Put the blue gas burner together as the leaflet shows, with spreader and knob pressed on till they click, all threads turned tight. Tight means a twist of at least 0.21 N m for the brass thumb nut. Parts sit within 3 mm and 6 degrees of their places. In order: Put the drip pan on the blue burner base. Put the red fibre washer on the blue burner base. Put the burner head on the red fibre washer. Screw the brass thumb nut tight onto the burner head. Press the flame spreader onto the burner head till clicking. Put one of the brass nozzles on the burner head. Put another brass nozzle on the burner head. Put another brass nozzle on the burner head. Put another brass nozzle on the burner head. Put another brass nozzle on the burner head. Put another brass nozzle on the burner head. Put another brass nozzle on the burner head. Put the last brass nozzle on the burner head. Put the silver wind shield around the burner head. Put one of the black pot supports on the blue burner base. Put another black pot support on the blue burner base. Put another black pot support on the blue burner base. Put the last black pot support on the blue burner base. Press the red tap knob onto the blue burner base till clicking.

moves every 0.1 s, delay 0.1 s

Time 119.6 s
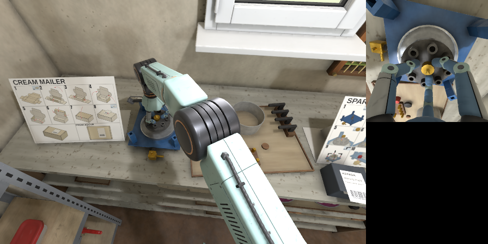C554 R471654369501600500545500589034t500474646i522509645m479515646e511570296

R500491501i501507502m498498500
R507486499i501507501
R521484494500502500500i499501500
R537487490501504500500t500490500i508503500m491505500
R550494487500507500500
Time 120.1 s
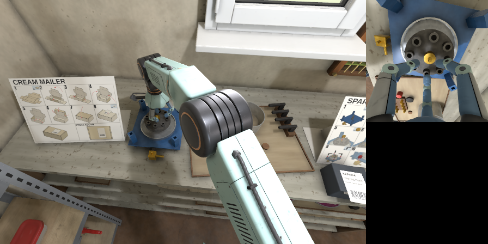C554 R480648367501600501547499588040t500472647i524515647m476514646e517558293

R559500485500509500500
R562504483500509500500
R563506482499510500500m499500500
R563507483499510500500
R563508484500510500500
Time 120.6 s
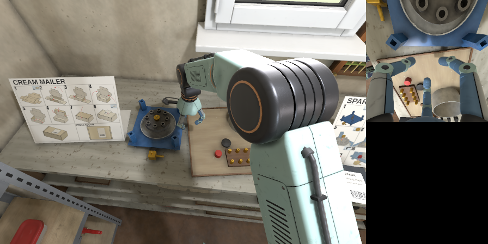C554 R510650358500600500561500579056t500464647i531518647m469518646e532543289

R562509483500510500500
R560511483500510499500
R557515485500509499500
R548519488499507500500
R535522490499505500500
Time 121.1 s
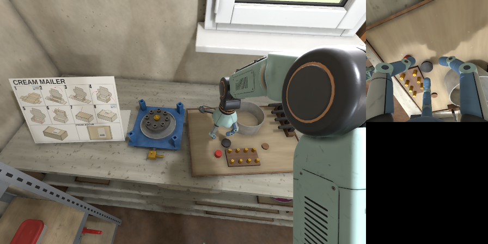C554 R543657349499600501574500567056t500464647i531518647m469518646e548536285

R522521494500504499500
R510518497
R503512499
R500506500
hold
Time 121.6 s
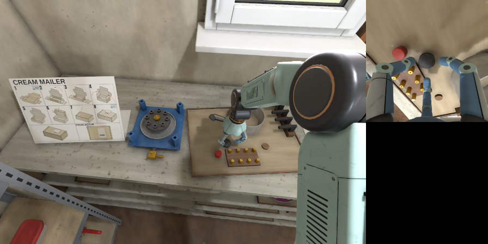C554 R551666346500600500577500564056t500464647i531518647m469518646e553539288

hold
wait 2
R499505500
R499510500
R499513501499500499500
R499514501i499500500
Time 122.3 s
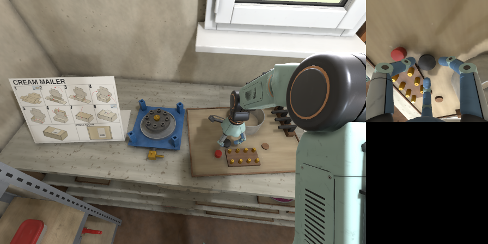C554 R551668347500600500577500564056t500464647i531518647m469518646e553541289

R500511500t500507498i490495497m509495498
R500507499t500502500i498499500m502499500
R500503500t500510497i488493496m512493496
R500501500t500498501i503501501m498501501
Rt500498501m497502501
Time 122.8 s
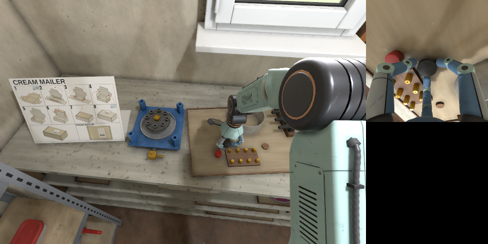C554 R550673347501600500577500564045t500469646i526515646m474515645e553544292

Rt500501500i498499500m502499500
Rt500514495i482490493m517490493
Rt500524491i471483485m529483485
Rt500500501i499499500m501500500
Rt500510497i487493495m513493495
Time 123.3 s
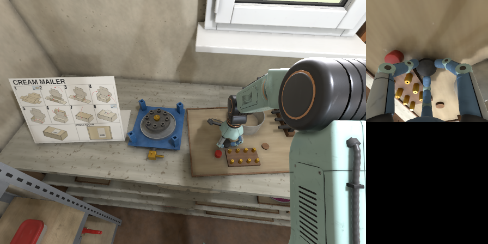C554 R550673347501600500577500564038t500472645i523513645m477513645e553544292

Rt500520492i476486487m524487488
Rt500525488i470483481m529483482
hold
Ri471483482m527483483
Rm525485485
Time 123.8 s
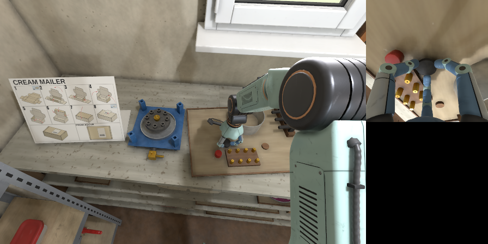C554 R550673347501600500577500564035t500473645i521514644m479512644e553544292

Ri474481483
R500501500
R500496500
R498489500i475480483m526485484
R492478502
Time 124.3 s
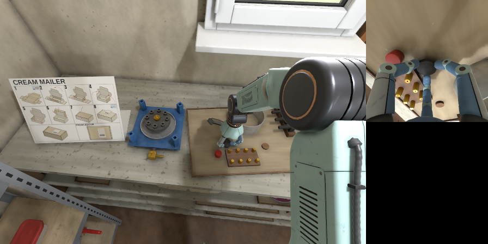C554 R550672347501600500577500564034t500473645i520514644m479512645e553544291

R485471505
R473467508t500519491i475485484m526486483
R461469511t500487508i516512511m484511510
R454474513
R469486508500500501500t500486507
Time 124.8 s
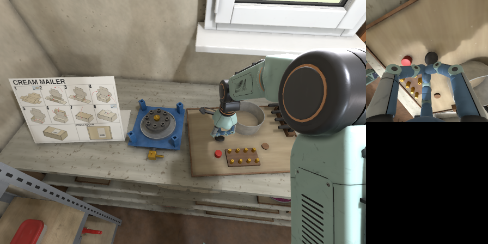C554 R536655351501600500577499564008t500485642i510504640m490505640e544537286

R490496503
hold
hold
hold
hold
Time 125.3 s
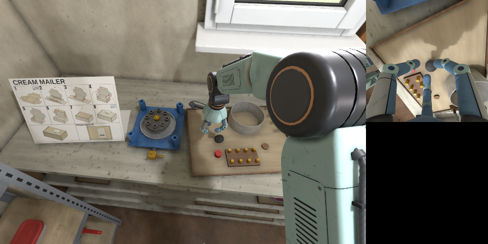C554 R531653352500600500577500564034t500475646i521512646m479513646e543537286

R500500500
hold
hold
hold
hold
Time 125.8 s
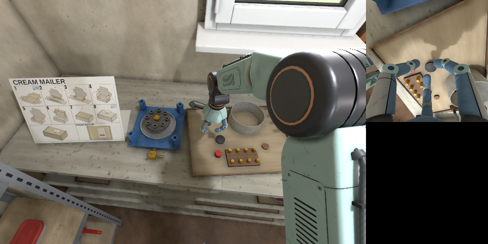C554 R531653352500600500577500564034t500475646i522512646m479513646e543537286

hold
hold
hold
R505501500t500489500i510506500m490505500
R512503499
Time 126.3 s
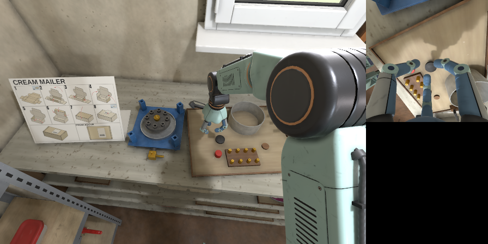C554 R531653352500600500577500564034t500475646i522512646m479513646e543537286

R522509498i508505500
R528516498
R526523498
R519525499
R510520499
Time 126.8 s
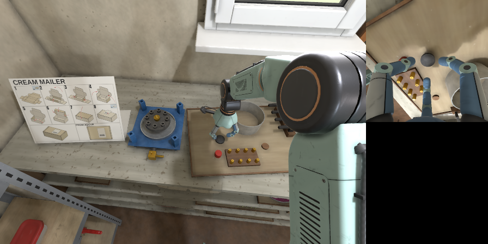C554 R544663352500600500577500564056t500464646i531518646m469518646e549541289

R503514499
hold
R500502500
hold
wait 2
R499505500
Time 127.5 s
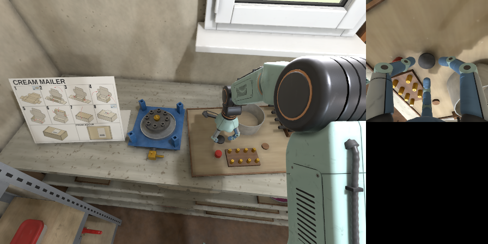C554 R545666351500600500577500564056t500464646i531518646m469518646e550543291

R498510500
R499513501
R500513501
R500511500t500507499i491495498m508495498
R500507500t500503500i498499500m502499500
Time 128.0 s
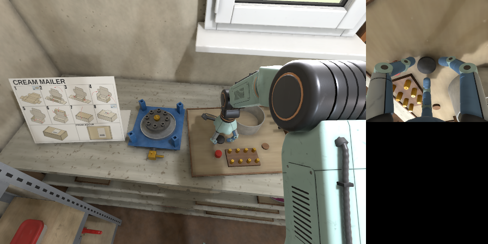C554 R544672351500600500577500564055t500464646i531518646m469518646e549547294

R500503500t500510497i488493496m512493496
Rt500499501i503501501m498501501
Ri503502501
Rt500501500i498499500m502499500
Rt500513496i483490494m517491494
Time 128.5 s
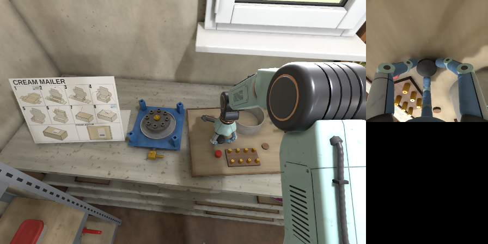C554 R544673352500600500577500564048t500468646i527516646m473515646e549547294

Rt500523490i471483484m529484485
Rt500501500i499500500m501500500
Rt500510497i487493495m512493495
Rt500520492i475487487m524487487
Rt500525489i470483482m530483482
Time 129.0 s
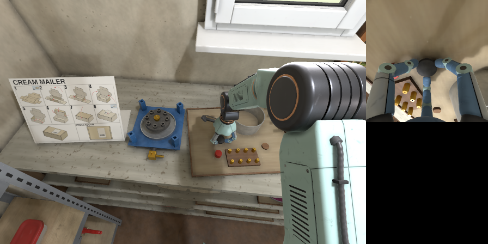C554 R544673352500600500577500564039t500471645i524514645m476513645e549547294

hold
Rt500523489
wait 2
R499493500
R497485501
R491476502
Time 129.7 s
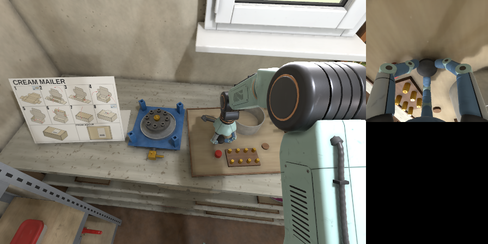C554 R544672351500600500577500564037t500473645i523513645m477513645e549547293

R482469504
R468465508
R457467510
R448472512
R444476513
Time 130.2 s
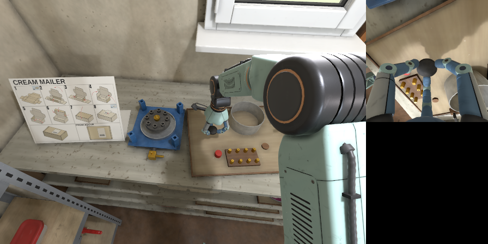C554 R531656355500600500577500564037t500473645i523513645m477513645e543540289

R442480514
R442483514
R442485514
R442485513
R445487512
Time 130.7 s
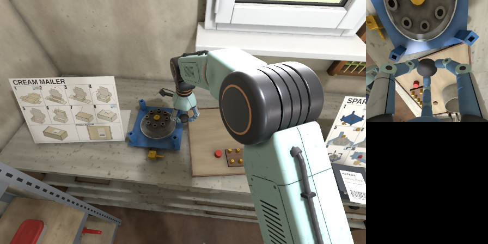C554 R499645363501600500577500563037t500473645i523513645m477513645e528547290

R449490512
R457496510
R467502508
R481507505
R493510502
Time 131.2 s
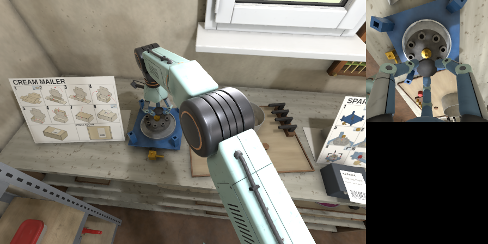C554 R474641369501600500577500563037t500473645i523513645m477513645e514563294

R499506500
hold
R500500500i471482482m529485483
hold
hold
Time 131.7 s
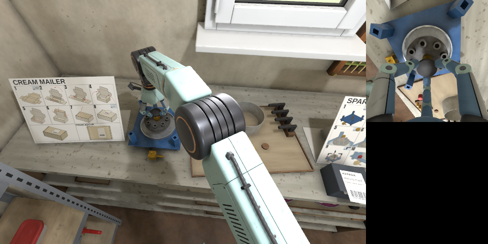C554 R472644369500600500577500563037t500473645i523513645m477513645e512566295

hold
Rt500534480i459476467m540477468
R500501501t500540473i454473456m546474457
R500503501t500540472i453473454m546474455
R501505500
R501506500
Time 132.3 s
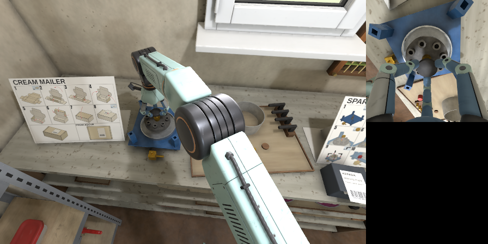C554 R472645370500600500577500564036t500474645i523513645m478513645e512566295

R500505500t500539474
R500505500
R500505500
R500506500
R500508500
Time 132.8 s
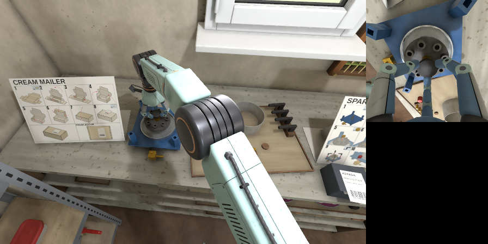C554 R472647370500600500577500564036t500475644i523514645m478514644e512567296

R500510500
R500512500
R500514500
R500501501
hold
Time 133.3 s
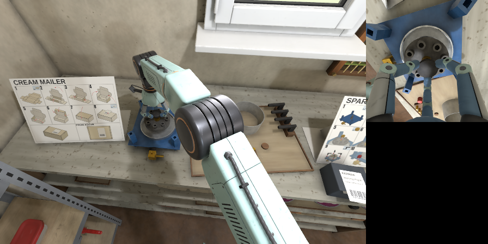C554 R471648370500600500577500563036t500475644i523514645m479514644e512568296

hold
hold
hold
hold
R500498499
R500495499
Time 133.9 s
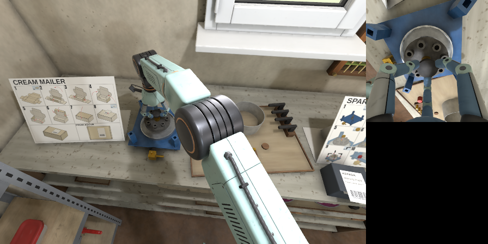C554 R472647370500600500577500563036t500475644i523514645m479514644e512567295

R500494499
R500494498
hold
hold
hold
